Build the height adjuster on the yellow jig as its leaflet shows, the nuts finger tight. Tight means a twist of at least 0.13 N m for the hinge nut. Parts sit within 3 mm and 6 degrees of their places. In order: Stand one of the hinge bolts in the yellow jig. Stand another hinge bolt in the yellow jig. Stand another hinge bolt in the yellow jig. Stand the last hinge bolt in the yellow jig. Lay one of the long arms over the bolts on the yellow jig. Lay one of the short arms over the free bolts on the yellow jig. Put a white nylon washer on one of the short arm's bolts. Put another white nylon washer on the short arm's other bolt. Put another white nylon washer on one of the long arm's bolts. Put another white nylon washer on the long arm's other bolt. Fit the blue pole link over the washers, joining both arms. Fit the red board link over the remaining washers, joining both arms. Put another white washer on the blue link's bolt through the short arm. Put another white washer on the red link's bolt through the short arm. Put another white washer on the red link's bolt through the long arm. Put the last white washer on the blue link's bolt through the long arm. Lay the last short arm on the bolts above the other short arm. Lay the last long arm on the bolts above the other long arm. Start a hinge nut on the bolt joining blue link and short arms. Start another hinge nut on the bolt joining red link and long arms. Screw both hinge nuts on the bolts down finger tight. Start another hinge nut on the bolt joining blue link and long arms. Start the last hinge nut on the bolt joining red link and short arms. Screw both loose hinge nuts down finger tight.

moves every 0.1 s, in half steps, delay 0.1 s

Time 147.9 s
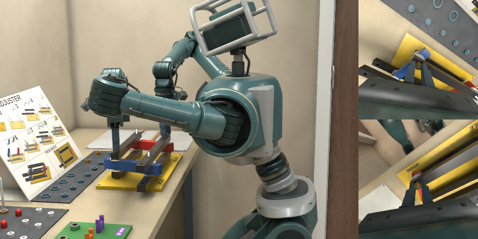C512 R486601671500600499441500419016e513530740 L450600624499600500494500600016e457547550

R501500498500604500500 L500500500502606501500e496514498
R502500501500606500500 L500500500500606500500
R502500501500598500500 L502500501500596500500
R500500500500560500500 L501500503500560500500
hold
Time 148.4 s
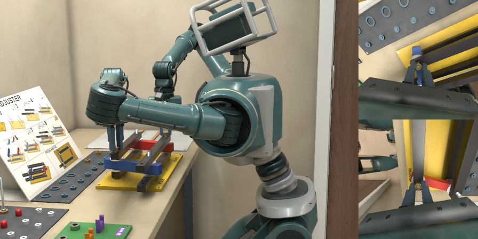C512 R486601671500600499400500500016e517522736 L450600624499600500576501564016e456552550

R500500500500502500500 L500500500501504498500
hold
hold
R500500500500500500510 L502500501500500500510
R500500500500500500509 L502500501500500500509
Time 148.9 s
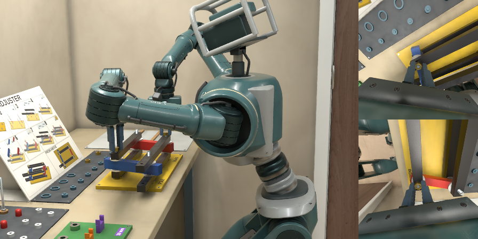C512 R486601671500600499400500503016e517521735 L450600624499600500579501561016e455553550

hold
hold
R500500500500494500500 L500500500500492500500
R500500500500456500500e494508504 L500500500500454500500e504488497
R500500500500414500500 L500500500500416500500
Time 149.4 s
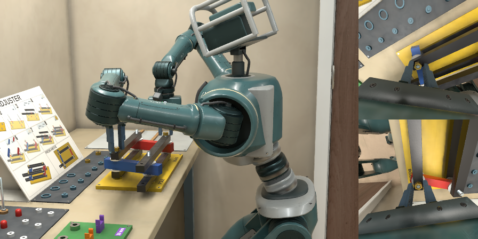C512 R486601671500600499400500497025e517522735 L450600624499600500575501566025e455552550

R500500500500396500500 L498500499500398500500
R500500500500396500500 L500500500500396500500e505484498
R500500500500394500500 L500500500500392500500
R500500500500394500500e488524510 L500500500500394500500e507480499
R500500500500394500500 L500500500500394500500
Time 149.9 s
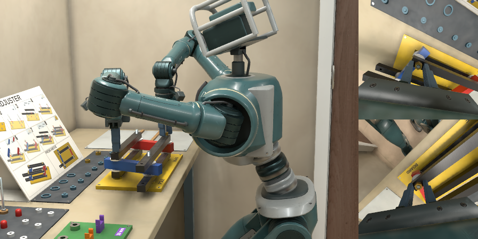C512 R486601671500600499447500415025e513529739 L450600624499600500487500599025e457548550

R500500500500396500500 L500500500500394500500
R500500500500396500500e489522508 L499500502500394500500e507480499
R500500500500396500500 L500500500500396500500
R500500500500394500500 L500498500502396501500
R500500500500394500500e490522506 L500500500500396500500e509478500
